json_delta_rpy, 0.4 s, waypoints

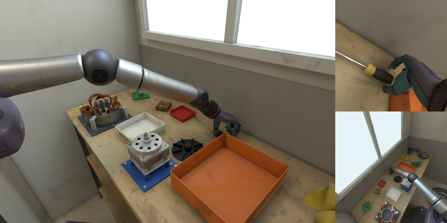R 792 -293 846, -1 -21 -98, 95 -31 6, 58, tips 15 9 125, 23 77 124, 6 87 125, -10 40 66, -22 39 59. Base. Camera 221 -652 1360, 51 69 -51, 78 -62 -5

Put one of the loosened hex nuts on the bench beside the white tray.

{"arm": {"position": {"x": 0.4, "y": -0.3, "z": 10.9}, "rotation": {"roll": 0.0, "pitch": -0.3, "yaw": 0.3}, "grip": 0.55, "thumb": {"thumb_x": -0.1, "thumb_y": 3.6, "thumb_z": -0.4}, "index": {"index_x": 0.6, "index_y": 2.5, "index_z": 0.4}, "middle": {"middle_x": 0.0, "middle_y": -7.0, "middle_z": 0.0}, "ring": {"ring_x": 0.0, "ring_y": 0.4, "ring_z": -0.4}, "little": {"little_x": 0.2, "little_y": 0.0, "little_z": 0.0}}, "base": {"forward": 0.1, "left": -0.8, "turn_left": 0.0}}
